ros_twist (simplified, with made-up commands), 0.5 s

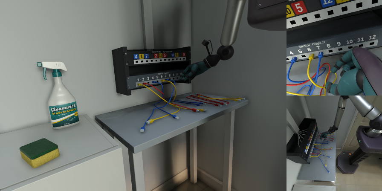R 537 -60 937, 24 73 -64, 95 -31 0, 11, tips 15 28 124, 16 65 125, 6 43 74, -10 40 66, -21 39 59. Base. Camera -43 588 1031, 82 -53 -20, -56 -83 -8

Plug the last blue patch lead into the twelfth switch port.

twist: {linear: {x: -0.021, y: -0.058, z: -0.058}, angular: {x: -0.12, y: -0.02, z: 1.22}}
gripper: {position: 0.011}
thumb: {thumb_x: 0.000, thumb_y: 0.000, thumb_z: 0.000}
index: {index_x: 0.000, index_y: 0.000, index_z: 0.000}
middle: {middle_x: 0.000, middle_y: 0.000, middle_z: 0.000}
ring: {ring_x: 0.000, ring_y: 0.000, ring_z: 0.000}
little: {little_x: 0.000, little_y: 0.000, little_z: 0.000}
cmd_vel: {linear: {x: 0.000, y: 0.000}, angular: {z: 0.000}}
